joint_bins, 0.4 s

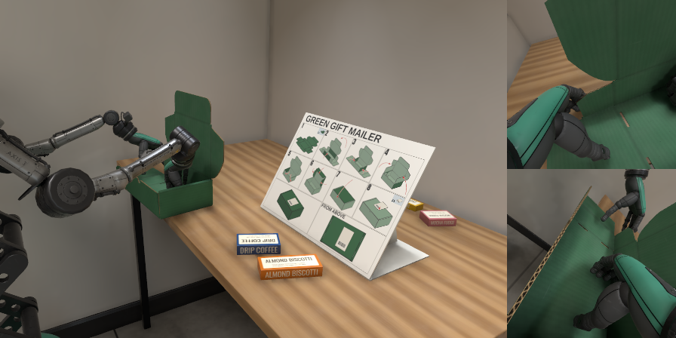R joints 44 13 -26 74 57 -82 -66, 558 -64 797, 10 0 -99, 5 100 0, 80, tips 15 0 124, 21 95 125, 4 94 125, -13 95 121, -28 96 106. L joints 23 15 -9 99 28 -69 24, 572 155 817, 4 -41 -91, -100 -8 -1, 79, tips 15 1 125, 21 -93 126, 4 -94 125, -13 -95 122, -28 -95 107. Torso joints 240. Base. Camera 159 -1134 1265, 50 80 -32, 85 -53 1

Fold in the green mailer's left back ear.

128 128 128 127 128 128 127 169 128 128 128 128 128 128 128 128 128 128 128 128 128 128 128 110 118 114 155 105 123 147 209 128 128 127 128 127 128 128 128 128 128 128 128 128 128 128 128 128 128 128
